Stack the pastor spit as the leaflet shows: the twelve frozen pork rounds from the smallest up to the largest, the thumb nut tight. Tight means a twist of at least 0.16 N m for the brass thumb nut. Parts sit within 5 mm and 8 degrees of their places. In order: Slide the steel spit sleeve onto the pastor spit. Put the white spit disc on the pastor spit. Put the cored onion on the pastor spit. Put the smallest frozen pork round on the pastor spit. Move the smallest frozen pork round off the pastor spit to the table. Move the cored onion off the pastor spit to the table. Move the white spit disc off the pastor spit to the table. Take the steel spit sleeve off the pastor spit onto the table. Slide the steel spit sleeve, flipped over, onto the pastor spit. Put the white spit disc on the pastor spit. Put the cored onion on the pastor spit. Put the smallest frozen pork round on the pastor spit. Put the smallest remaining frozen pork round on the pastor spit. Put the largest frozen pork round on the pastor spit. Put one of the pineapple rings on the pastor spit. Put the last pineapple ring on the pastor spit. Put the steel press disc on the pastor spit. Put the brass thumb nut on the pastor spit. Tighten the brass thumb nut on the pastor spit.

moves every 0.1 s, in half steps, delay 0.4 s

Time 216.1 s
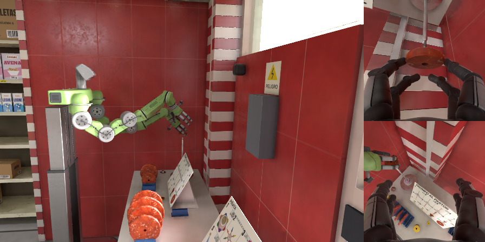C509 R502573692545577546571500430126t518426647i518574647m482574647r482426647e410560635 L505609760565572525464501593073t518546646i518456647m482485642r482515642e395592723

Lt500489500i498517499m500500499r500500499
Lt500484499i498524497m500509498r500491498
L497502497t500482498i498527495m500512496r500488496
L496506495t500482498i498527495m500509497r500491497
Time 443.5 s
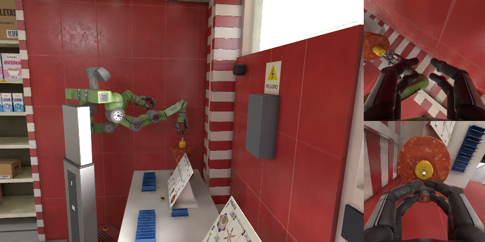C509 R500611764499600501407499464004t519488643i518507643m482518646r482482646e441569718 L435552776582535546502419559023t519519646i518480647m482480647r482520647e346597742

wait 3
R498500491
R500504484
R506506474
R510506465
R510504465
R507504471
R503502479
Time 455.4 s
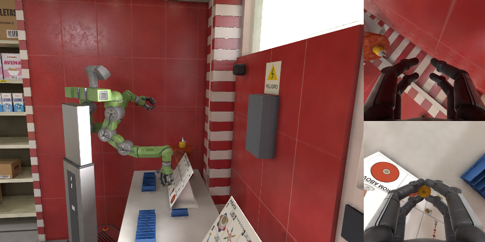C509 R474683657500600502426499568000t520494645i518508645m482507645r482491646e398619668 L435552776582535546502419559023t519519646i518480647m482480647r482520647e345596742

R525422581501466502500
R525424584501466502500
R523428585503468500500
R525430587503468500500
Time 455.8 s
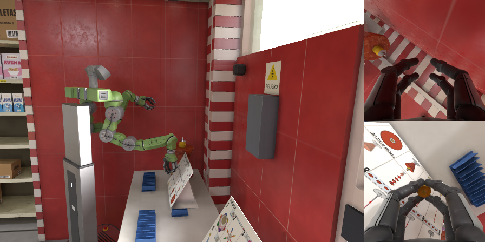C509 R481665671498600503412497547000t520494645i518508645m482507645r482491646e405611670 L435552776582535546502419559023t519519646i518480647m482480647r482520647e345596742

R523432588502468499500
R521434590502468499500
R520436591502470499500
R519440589502472499500
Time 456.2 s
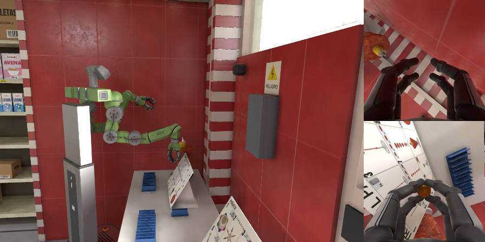C509 R486651687496600503404496527000t520494645i518508645m482507645r482491646e414602676 L435552776582535546502419559023t519519646i518480647m482480647r482520647e345596742

R516444586502472499500
R515448582500472497500
R514450580500474497500
R512452579500474497500
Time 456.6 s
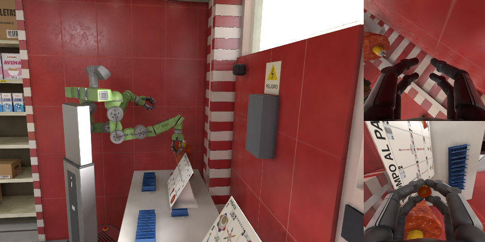C509 R492635709496600502400496501000t520494645i518508645m482507645r482491646e423591685 L435552776582535546502419559023t519519646i518480647m482480647r482520647e345596742

R511454577502474496500
R510458579502474496500
R508462577502476496500
R505466577500476497500
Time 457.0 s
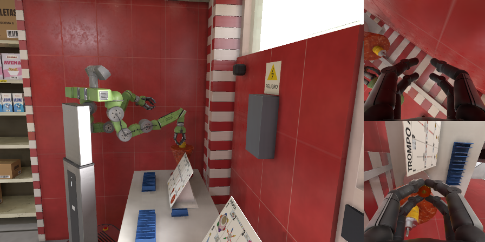C509 R496625727496600501402496480000t520494645i518508645m482507645r482491646e431582695 L435552776582535546502419559023t519519646i518480647m482480647r482520647e345596742

R503472577502474496500
R499480572502474496500
R494488566502476496500
R491496548500484494500
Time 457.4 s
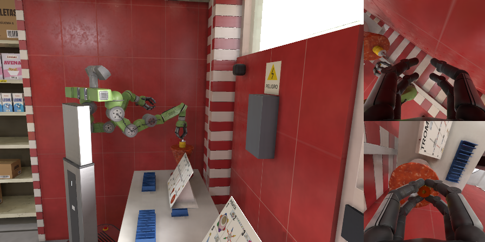C509 R499616744497600500408497462000t520494645i518508645m482507645r482491646e436573705 L435552776582535546502419559023t519519646i518480647m482480647r482520647e345596742

R491502529502490496500
hold
R496498501502498499500
hold
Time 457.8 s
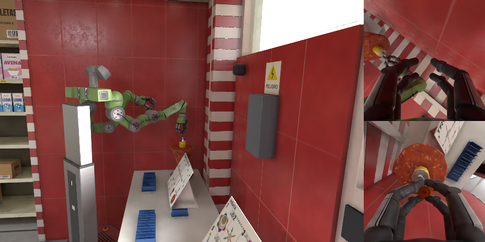C509 R500612759498600500416498445000t520494645i518508645m482507645r482491646e440567715 L435552776582535546502419559023t519519646i518480647m482480647r482520647e345596742

hold
hold
hold
R494498500
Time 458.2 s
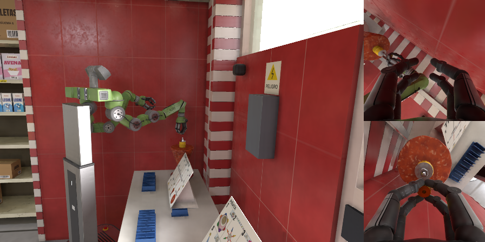C509 R499612763500600500419500441000t520494645i518508645m482507645r482491646e439568717 L435552776582535546502419559023t519519646i518480647m482480647r482520647e345596742

R493498498
hold
hold
hold
R500500494
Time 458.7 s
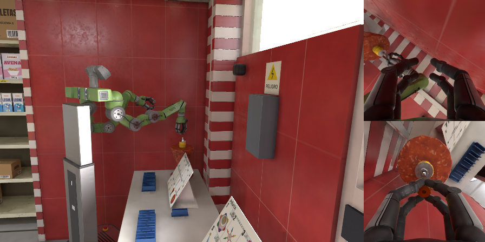C509 R499612763500600500419500441000t520494645i518508645m482507645r482491646e439568717 L435552776582535546502419559023t519519646i518480647m482480647r482520647e345596742

R505504488
R511506480
R513506475
R510506481
R504506486
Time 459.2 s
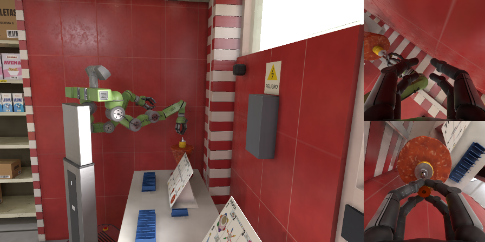C509 R499613763500600500419500441000t520494645i518508645m482507645r482491646e439568717 L435552776582535546502419559023t519519646i518480647m482480647r482520647e345596742

R499508493
R496508498
R494510500
R496508498
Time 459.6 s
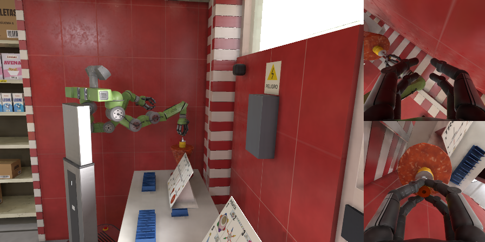C509 R502615759500600500419500441000t520494645i518508645m482507645r482491646e441570715 L436552776582535546502419559023t519519646i518480647m482480647r482520647e345596742

R496508498
R497508500
R496506501
R494508500
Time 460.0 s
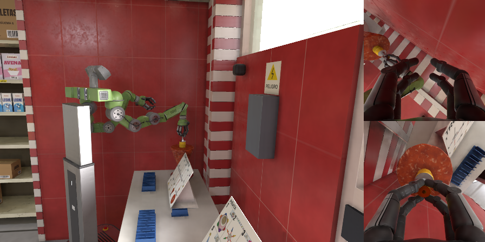C509 R503617758500600500419500441000t520494645i518508645m482507645r482491646e441572714 L435552776582535546502419559023t519519646i518480647m482480647r482520647e345596742

hold
hold
hold
hold
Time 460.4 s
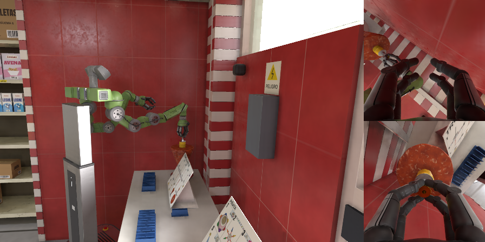C509 R503618758500600500419501441000t520494645i518508645m482507645r482492646e441573714 L435552776582535546502419559023t519519646i518480647m482480647r482520647e345596742

R496506501
R497502500
hold
R499502498
R498502501
hold
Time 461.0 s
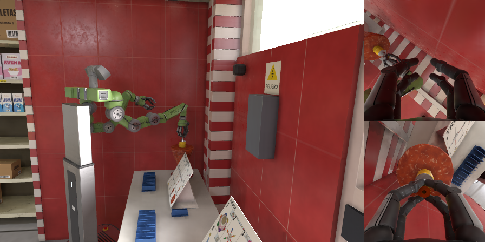C509 R503618758500600501419501441000t520494645i518508645m482507645r482492646e441573714 L435552776582535546502419559023t519519646i518480647m482480647r482520647e345596742

R494502502
hold
R491502502
R490502501
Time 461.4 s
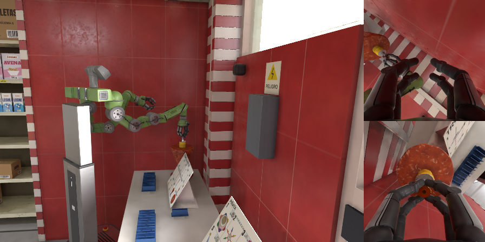C509 R503618758500600500419500441000t520494645i518508645m482507645r482492646e441572715 L435552776582535546502419559023t519519646i518480647m482480647r482520647e345596742

R490502498
R493500495
hold
R495496494
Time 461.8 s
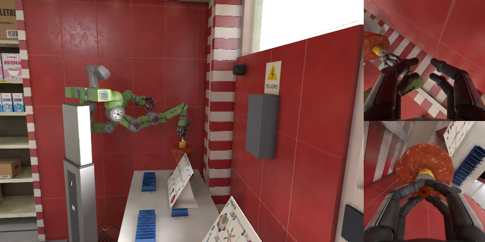C509 R503618759500600500419500441000t520494645i518508645m482507645r482492646e441572715 L435552776582535546502419559023t519519646i518480647m482480647r482520647e345596742

R498496494
hold
R499498496
hold
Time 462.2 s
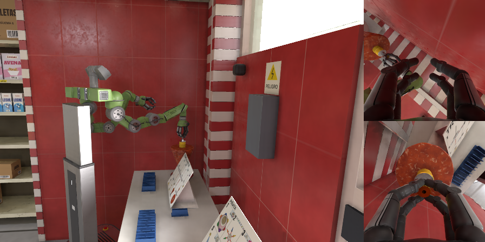C509 R502619758500600500419500441000t520494645i518508645m482507645r482491646e440573714 L436552776582535546502419559023t519519646i518480647m482480647r482520647e345596742

R500498497
hold
R499496498
R496498498
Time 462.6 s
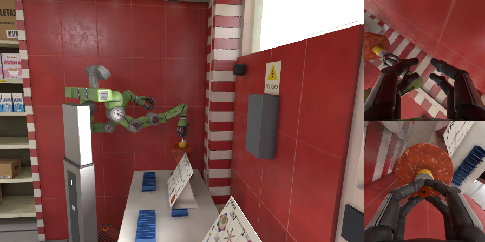C509 R503619758500600500419500441000t520494645i518508645m482507645r482491646e441573714 L435552776582535546502419559023t519519646i518480647m482480647r482520647e345596742

R496500498
R496502498
R496502498
R496504498
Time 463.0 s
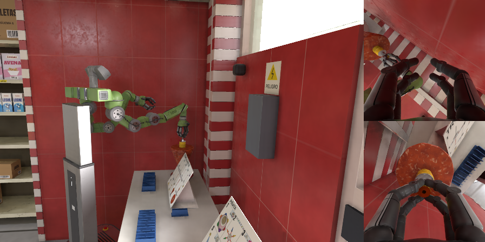C509 R503619758500600500419500441000t520494645i518508646m482507645r482491646e441573714 L435552776582535546502419559023t519519646i518480647m482480647r482520647e345596742

hold
hold
hold
R497500497
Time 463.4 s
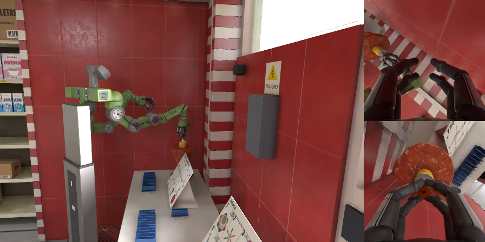C509 R503620758500600500419500441000t520494645i518508646m482507645r482491646e441574714 L435552776582535546502419559023t519519646i518480647m482480647r482520647e345596742

R497502497
R496504498
R496504498
hold
R497498497
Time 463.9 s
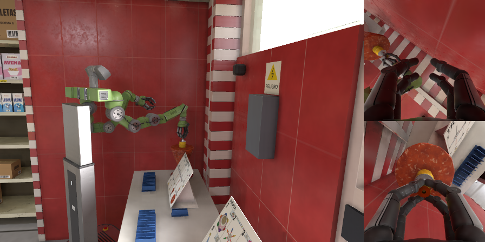C509 R503620758500600500419500441000t520494645i518508646m482507645r482491646e441574714 L435552776582535546502419559023t519519646i518480647m482480647r482520647e345596742

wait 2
R497498497500544500500
R497498497500586500500
R497498497500604500500
R497498497500606500500e503492503
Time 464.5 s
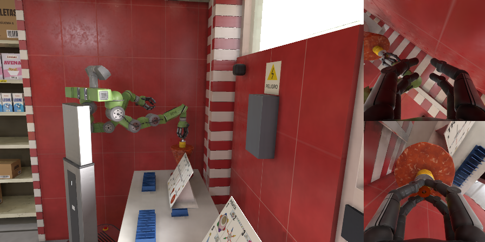C509 R502621758500600500419500441000t520494645i518508646m482507645r482491646e440575714 L435552776582535546502419559023t519519646i518480647m482480647r482520647e345596742

R497498497500606500500e503502503
R497498497498606501500e503498503
R497498497498608501500e504496502
R497498497500608500500
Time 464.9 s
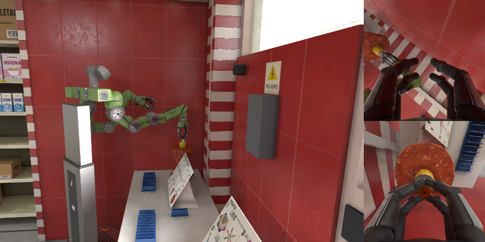C509 R503621758500600500403500477000t520494645i518508646m482508645r482492646e440572714 L435552776582535546502419559023t519519646i518480647m482480647r482520647e345596742

R496498495500606500500e502496499
R496498495500606500500e504504502 Le496496501
R496498495500606500500e504504502
R496498495500606500500e504500502
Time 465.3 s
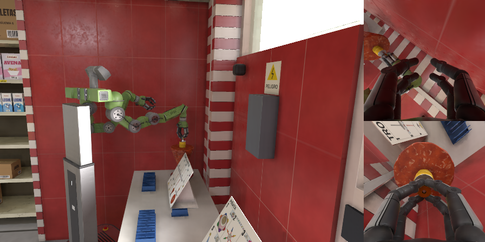C509 R503621758500600500420500560000t520494645i518508646m482508645r482492646e440572714 L435552776582535546502419559023t519519646i518480647m482480647r482520647e346597742

R496498495500606500500e504500502
R496498495500606500500e505498503
R497498497500606500500e504498502
R496498495500606500500e504498502
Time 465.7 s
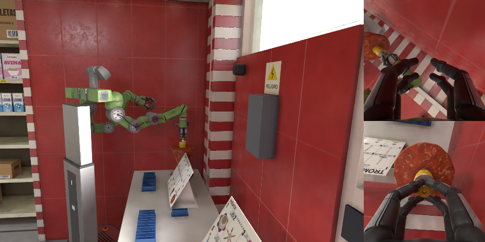C509 R503621758500600500485500599000t520494645i518508646m482508645r482492646e440572714 L435552776582535546502419559023t519519646i518480647m482480647r482520647e345596742

R496498495500606500500e503498500
R497498497500606500500e503500500
R496498495500606500500e503500500
R496496495500606500500e503500500
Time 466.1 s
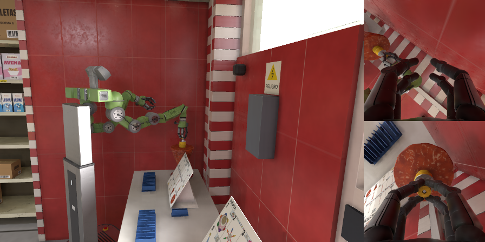C509 R503621758500600500551500586000t520494645i518508646m482508645r482492646e440572714 L435552776582535546502419559023t519519646i518480647m482480647r482520647e345596742

R496498495500606500500e503502500
R496498495500606500500e501500502
R495496497500606500500e501500502
R495496497500606500500
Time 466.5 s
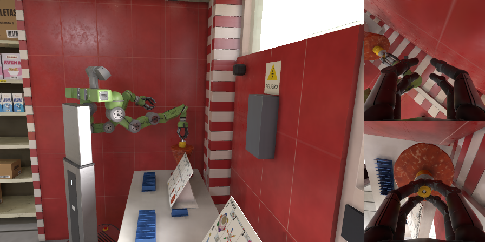C509 R503621758500600500599500516000t520494645i518508646m482508645r482492646e440572714 L435552776582535546502419559023t519519646i518480647m482480647r482520647e345596742

R496496498500606500500e501498502 Le503498503
R496496498500602500500m500486494
R496496498500580500500t499503498i500492496m500492496r500509495
R496498498499550498500t499494500i500503499m500503500r500498499
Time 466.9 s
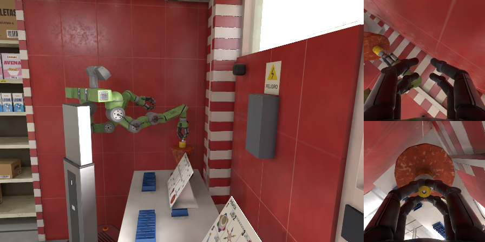C509 R503621758500600500582500443000t520494645i518508646m482508645r482492646e440572714 L435552776582535546502419559023t519519646i518480647m482480647r482520647e345596742

R496498498499524498500t499487501i500511501m500511501r500490500
R496496498502508499500t499487502i500513502m500512502r500489501
Rt499489501i500512501m500512501r500489501
R496500498500500500500t499497500i500505500m500505500r500495500
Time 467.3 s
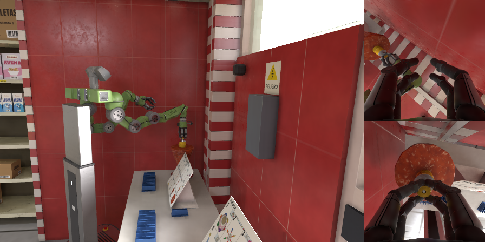C509 R503621758499600500525500403000t520494645i518507646m482508645r482491646e440570714 L435552776582535546502419559023t519519646i518480647m482480647r482520647e345596742

R497498500500492500500i500501500m500501500r500499500
R496498501500454500500t500502500i500499500m500499500r500501500
R494498500499414498500
R494498500499396498500
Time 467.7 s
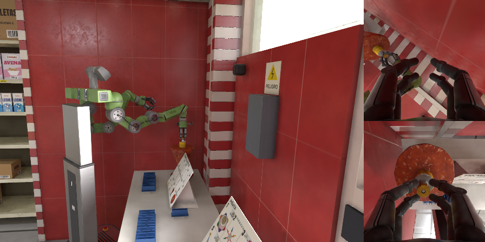C509 R503621758500600501514501401023t519480647i518519647m482519647r482481646e440569713 L435552776582535546502419559023t519519646i518480647m482480647r482520647e345596742

R496496498502392499500
R496498498502390499500
R496498498500390500500
R497498500500392500500
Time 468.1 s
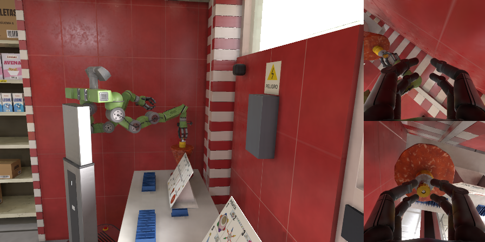C509 R503621758500600500536500407024t518480646i518520646m482520646r482480646e440571714 L436552776582535546502419559023t519519646i518480647m482480647r482520647e345596742

R497498500500392500500
R496498498500392497500
R494498500500392497500
R494498500500390500500
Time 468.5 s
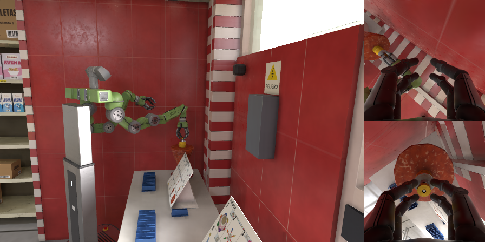C509 R503621758500600501596500471023t518481646i518520646m482520646r482480646e440575714 L435552776582535546502419559023t519519646i518480647m482480647r482520647e345596742

R496498501500390500500
R497496500500392500500
R496498498499392498500
R496498498500390497500
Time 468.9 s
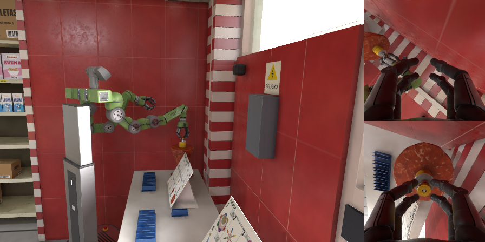C509 R503621758501600501588499548023t518481646i518520646m482520646r482480646e441578714 L435552776582535546502419559023t519519646i518480647m482480647r482520647e345596742

R496498498502392499500
R496496498500392500500e504496502
R496498498499392498500
R494498500499390498500
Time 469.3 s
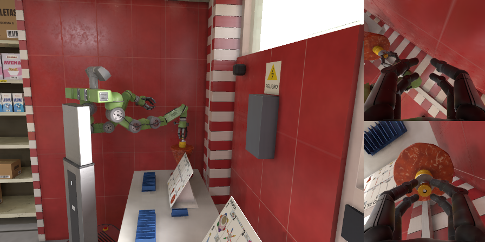C509 R503621758500600501525499597023t518481646i518520646m482520646r482480646e442580715 L435552776582535546502419559023t519519646i518480647m482480647r482520647e345596742

R494498500500390500500
R496496501502392499500
R496498498502392499500
R496498498499392498500
